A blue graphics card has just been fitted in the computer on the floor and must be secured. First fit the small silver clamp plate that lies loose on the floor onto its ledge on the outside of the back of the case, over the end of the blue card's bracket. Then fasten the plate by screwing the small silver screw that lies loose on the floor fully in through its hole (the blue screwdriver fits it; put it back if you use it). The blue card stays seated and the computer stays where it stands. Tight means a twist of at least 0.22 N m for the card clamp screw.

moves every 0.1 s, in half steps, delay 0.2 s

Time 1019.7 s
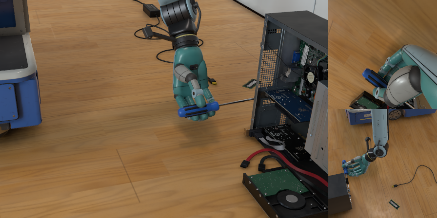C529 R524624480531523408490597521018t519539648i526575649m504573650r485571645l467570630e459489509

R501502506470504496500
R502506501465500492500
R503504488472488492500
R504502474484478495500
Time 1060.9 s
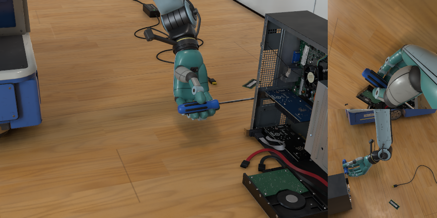C529 R524623480531506405491600504018t519538648i527575649m505573649r485571644l467570630e453502512

hold
R500496500
R496496500
hold
Rt498520494r500498499
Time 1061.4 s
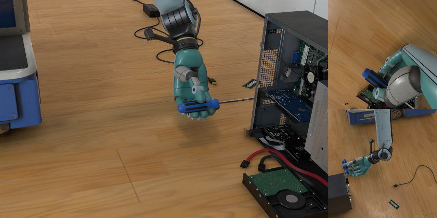C529 R524623480531506405491600503018t518538648i527574649m505573649r485571644l467570630e453501512

hold
hold
hold
hold
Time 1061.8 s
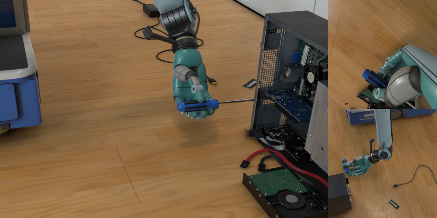C529 R523622480531506405491600503018t518538648i527574649m505573649r485572644l467570630e453501512

hold
R504500500
R506498501t500520494i498489497
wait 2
R503498502498500499500
hold
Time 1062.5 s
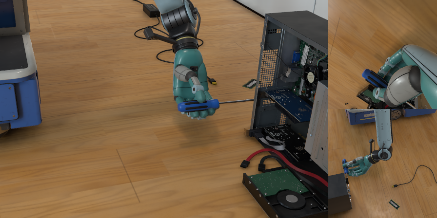C529 R524623480531506405491600503018t518538648i525575649m505574649r485572644l467570630e453501512

hold
R503498502500500500500
hold
hold
